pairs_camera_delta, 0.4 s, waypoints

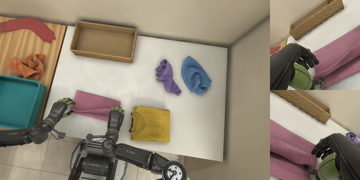R -121 135 858, -6 -11 99, 21 -97 -9, 34, tips 15 22 124, 21 71 125, 4 71 125, -13 71 121, -27 73 109. L -367 101 863, 20 -4 98, -23 97 9, 34, tips 15 -22 124, 21 -71 125, 4 -71 125, -12 -71 122, -27 -73 109. Base. Camera 897, 0 -19 -98

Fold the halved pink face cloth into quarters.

R: position x=-9 y=+45 z=-14 rotation rx=-10.1 ry=-2.4 rz=+0.3 grip=-1 thumb thumb_x=+0 thumb_y=+0 thumb_z=+0 index index_x=+0 index_y=+0 index_z=+0 middle middle_x=+0 middle_y=+0 middle_z=+0 ring ring_x=+0 ring_y=+0 ring_z=+0 little little_x=+0 little_y=+0 little_z=+0 | L: position x=-9 y=+35 z=-13 rotation rx=-10.2 ry=-2.4 rz=+1.1 grip=-1 thumb thumb_x=+0 thumb_y=+0 thumb_z=+0 index index_x=+0 index_y=+0 index_z=+0 middle middle_x=+0 middle_y=+0 middle_z=+0 ring ring_x=+0 ring_y=+0 ring_z=+0 little little_x=+0 little_y=+0 little_z=+0 | base forward=+0 left=+0 turn_left=+0.0
